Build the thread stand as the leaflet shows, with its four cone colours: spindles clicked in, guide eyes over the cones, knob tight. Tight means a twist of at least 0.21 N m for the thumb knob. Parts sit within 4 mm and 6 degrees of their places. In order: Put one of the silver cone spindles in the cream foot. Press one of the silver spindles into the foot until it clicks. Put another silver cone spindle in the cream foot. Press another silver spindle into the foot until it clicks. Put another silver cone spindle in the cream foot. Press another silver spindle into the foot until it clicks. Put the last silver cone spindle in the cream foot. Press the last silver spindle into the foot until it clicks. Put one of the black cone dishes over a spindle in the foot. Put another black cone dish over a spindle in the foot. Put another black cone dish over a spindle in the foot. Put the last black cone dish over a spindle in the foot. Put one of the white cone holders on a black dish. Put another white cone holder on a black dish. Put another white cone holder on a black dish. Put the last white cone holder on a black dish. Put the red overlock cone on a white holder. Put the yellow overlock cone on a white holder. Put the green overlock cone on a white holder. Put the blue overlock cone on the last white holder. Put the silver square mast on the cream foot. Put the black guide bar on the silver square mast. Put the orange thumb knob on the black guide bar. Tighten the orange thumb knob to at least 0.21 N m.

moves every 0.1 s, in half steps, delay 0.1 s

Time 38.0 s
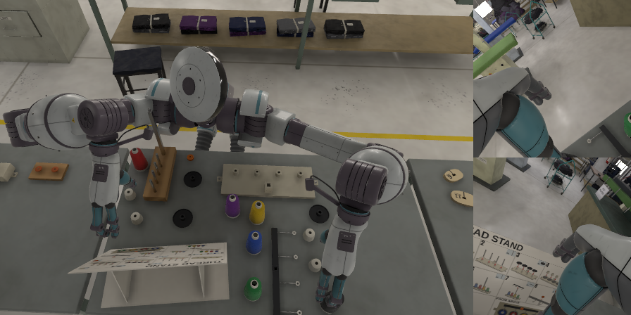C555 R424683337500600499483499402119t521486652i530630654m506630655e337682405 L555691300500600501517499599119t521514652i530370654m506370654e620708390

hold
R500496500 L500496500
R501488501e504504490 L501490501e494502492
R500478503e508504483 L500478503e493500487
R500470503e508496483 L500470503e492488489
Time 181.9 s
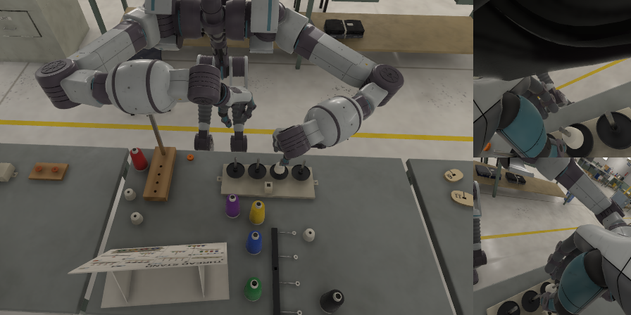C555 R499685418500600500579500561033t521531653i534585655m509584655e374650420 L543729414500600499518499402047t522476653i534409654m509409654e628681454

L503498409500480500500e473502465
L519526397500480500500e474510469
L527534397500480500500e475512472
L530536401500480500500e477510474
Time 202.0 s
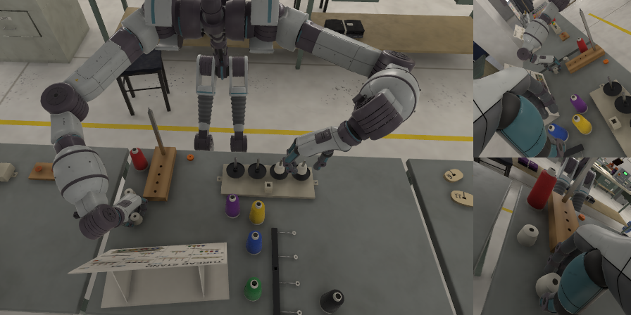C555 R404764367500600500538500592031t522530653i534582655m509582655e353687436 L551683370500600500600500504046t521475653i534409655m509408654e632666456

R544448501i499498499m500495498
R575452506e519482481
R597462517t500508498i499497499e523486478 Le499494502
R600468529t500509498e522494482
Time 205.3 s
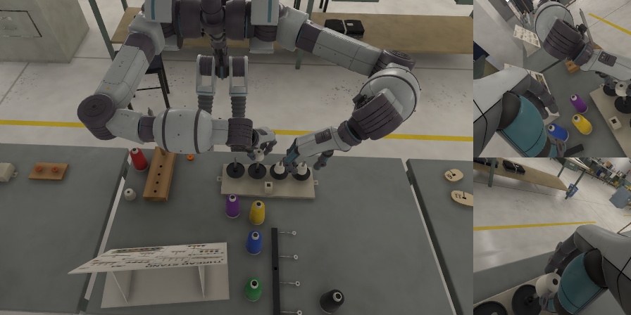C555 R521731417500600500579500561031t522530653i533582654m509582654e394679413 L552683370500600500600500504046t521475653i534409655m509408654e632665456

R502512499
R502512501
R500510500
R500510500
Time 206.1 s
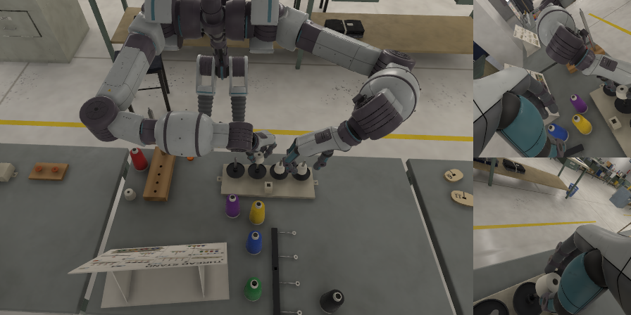C555 R522735417500600500579500561031t522530653i533582654m509582654e394682414 L552683370500600500600500504046t521475653i534409655m509408654e632665456

hold
R500516500
R500532500
R500544500e499520504
R500548500e499520504
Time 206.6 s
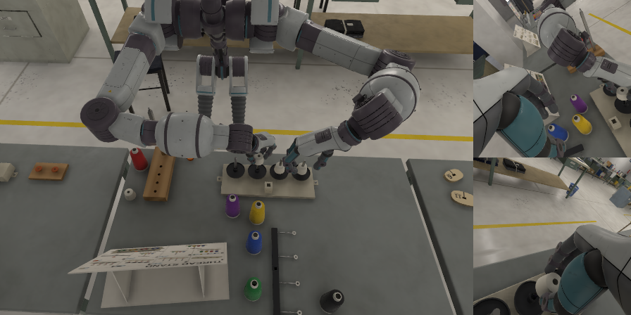C555 R522740417500600500579500561031t522530653i533582654m509582654e394685414 L552683370500600500600500504046t521475653i534409655m509408654e632666456

R500552500e498524506
R500552500e500526506
R500538500
R500522500
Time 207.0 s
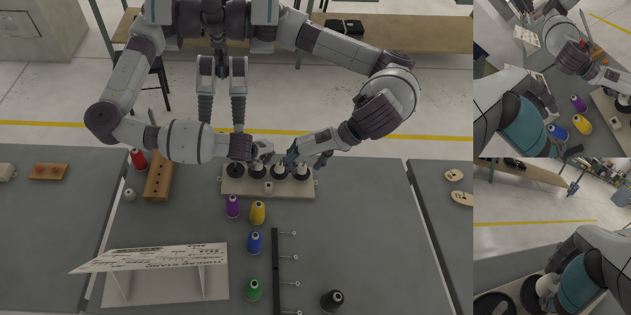C555 R522750417500600500579500561031t522530653i533582654m509582654e394689415 L552683370500600500600500504046t521475653i534409655m509408654e632666456

R500510500
hold
Rt500509498i500498500m499493498
hold
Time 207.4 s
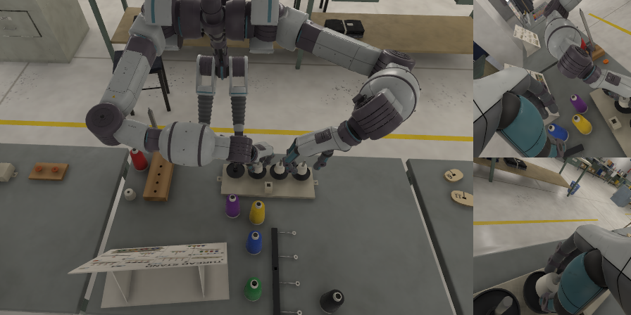C555 R522752417500600500579500561031t522530653i534582655m509581654e394690415 L552683370500600500600500504046t521475653i534409655m509408654e632666456

Rt500507499m499495498
Rt500502500i500499500m500498500
Rt500499500i500500499m501500500
Ri500501500m501501500
Rt500499500m500501500
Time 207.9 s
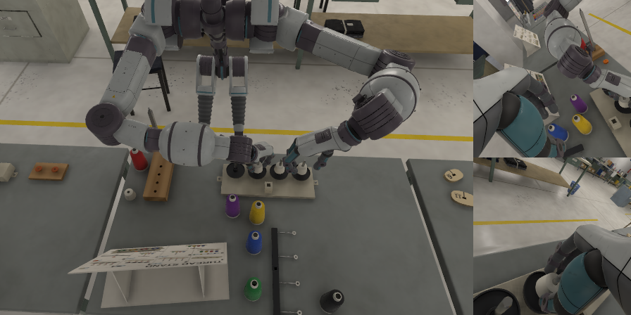C555 R522752417500600500579500561033t522529653i534582654m509582655e394690415 L552683370500600500600500504046t521475653i534409655m509408654e632666456

Ri500502500m500502500
Rt500497500i500503500m500504500
Rt500493500i500507500m500509500
Rt500495500i500507500
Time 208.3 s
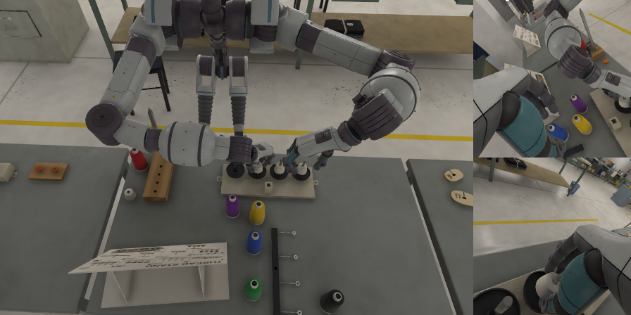C555 R522752417500600500579500561041t522526653i534586654m509587655e394690415 L552683370500600500600500504046t521475653i534409655m509408654e632666456

Rt500499500m500504500
hold
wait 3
R500490500i500501500
R500478500
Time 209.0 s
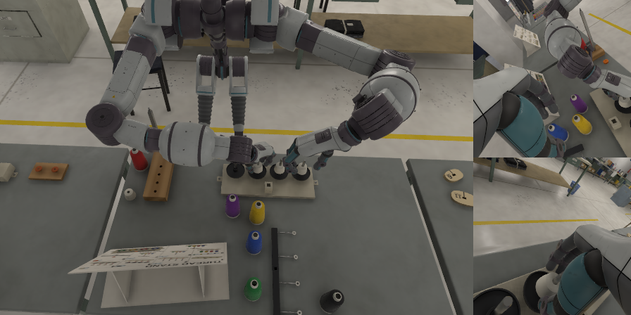C555 R522752417500600500579500561046t522524653i534591654m509591655e394690415 L552683370500600500600500504046t521475653i534409655m509408654e632666456

R501462498
R500450500
R500434500e496460493
R494422498e494452492
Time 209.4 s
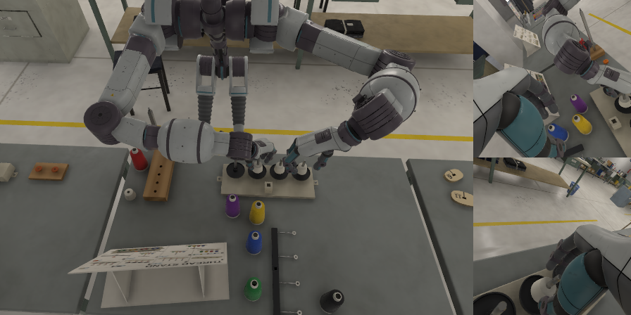C555 R522743417500600500579500561047t522524653i534592654m509591655e394685414 L552683370500600500600500504046t521475653i534409655m509408654e632665456

R474416496e475456499
R445424496e449462509
R415450491e426476521
R397480487500496500500e413490532
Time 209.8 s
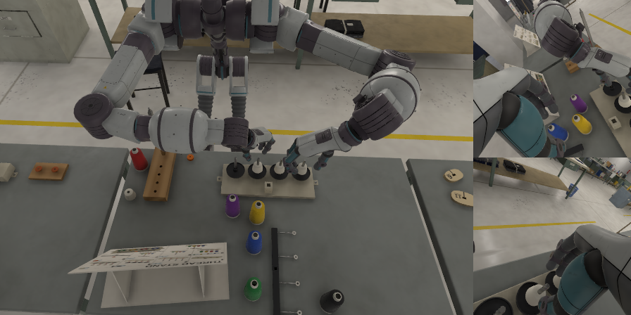C555 R514727416500600499579500561047t522525653i534592654m509591655e384677416 L552683370500600500600500504046t521475653i534409655m509408654e632665456

R390506483502494501500e411504538
R389514479502492501500e416506541
R389522479502490501500e422510543
R392524477502490501500e426508544
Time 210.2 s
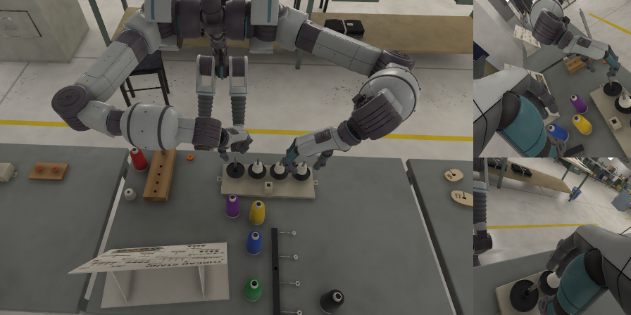C555 R492727413501600500576500564047t522525653i534592654m509591655e366678425 L551683370500600500600500504046t521475653i534409655m509408654e632665456

R392528477501490502500e430508545
R390528477501490502500e435510547
R390528477499490502500e440506546 L500500500
R392530477499490502500e444504546
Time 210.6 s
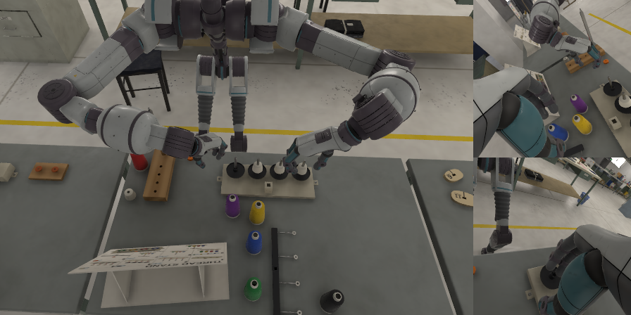C555 R469732409501600500572499570047t522525653i534592654m509591655e352680435 L552683370500600500600500504046t521475653i534409655m509408654e632666456

R392528477501490502500e449502545
R392528477501490502500e453500544
R392530475501490502500e455500543
R392528475499490502500e460500540
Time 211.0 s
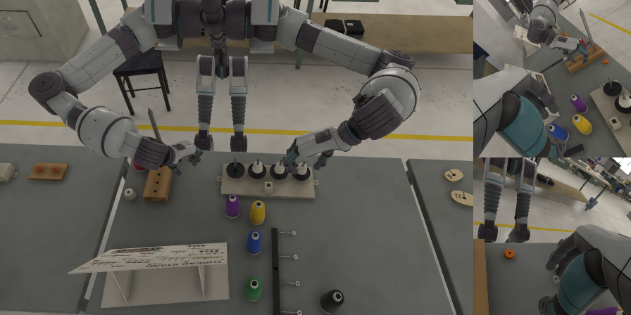C555 R447738404501600500567499575047t522525653i534592654m509591655e341680445 L552683370500600500600500504046t521475653i534409655m509408654e632665456

R391526473499490502500e463498539
R391526473499490502500e469496534
R392524471499490502500e471496533
R392522471499490502500e477496526
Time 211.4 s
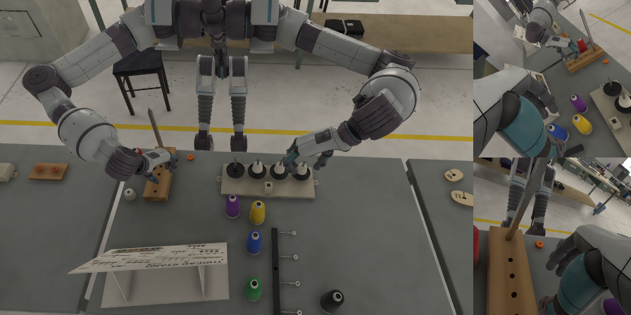C555 R424743399501600500561499579047t522525653i534592654m509591655e334679453 L552683370500600500600500504046t521475653i534409655m509408654e632666456

R393516467501490502500e480496523
R399514467501490502500e486496517
R417514470499492502500e493496508
R437514479499494502500
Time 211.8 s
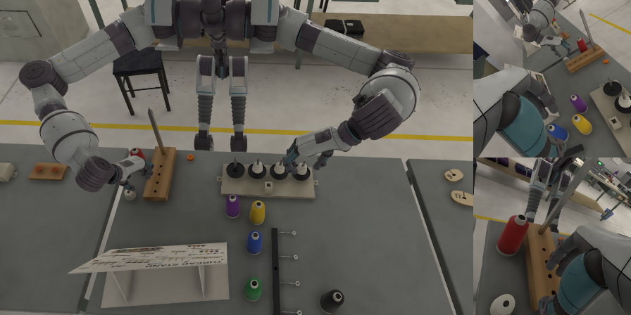C555 R403745393501600500555499583047t522524653i534592654m509591655e331679457 L551683370500600500600500504046t521475653i534409655m509408654e632665456

R466510489
hold
hold
hold
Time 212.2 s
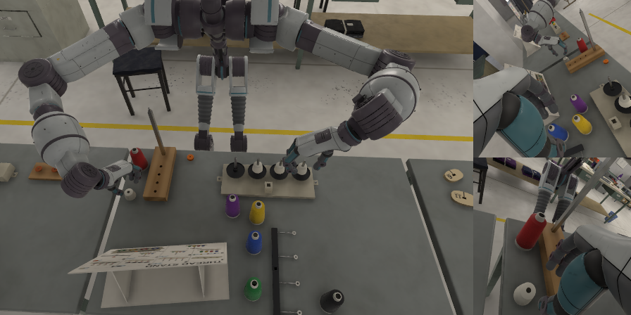C555 R397747391501600500554499584047t522525653i534592654m509591655e330679458 L552683370500600500600500504046t521475653i534409655m509408654e632665456

R491524503499500502500
R481546507
R476558509499500502500
R479554508499500502500
